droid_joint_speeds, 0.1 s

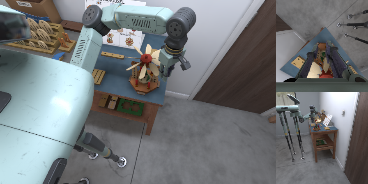R joints -1 114 67 104 60 104 20, 451 -356 1044, 0 0 -100, -74 67 0, 23. Torso joints 608. Base. Camera 48 -323 1541, 50 12 -86, 24 -97 0

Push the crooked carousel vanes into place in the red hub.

[0.01, 0.04, -0.04, -0.06, -0.04, 0.04, 0.02, 0.81, 0.001, 0.000, 0.000, 0.00]
